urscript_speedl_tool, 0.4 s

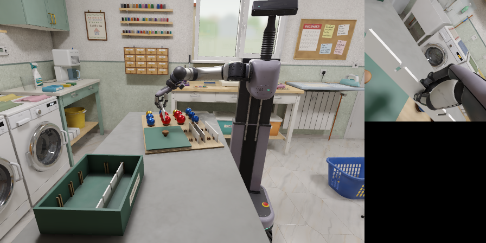R -101 291 1020, 1 100 1, -99 1 -16, 1, tips 13 33 104, 20 46 105, 5 47 105, -9 35 51. Base. Camera 1315, 1 34 94, 100 -2 0

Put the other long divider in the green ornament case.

speedl(in_tool([-0.069, 0.210, -0.001, 0.00, 0.00, 0.05]), a=5)
rq_move(254)
set_thumb([0.000, 0.000, 0.000])
set_index([0.000, 0.000, 0.000])
set_middle([0.000, 0.000, 0.000])
set_ring([0.000, 0.000, 0.000])
set_base([0.000, 0.000, 0.000])
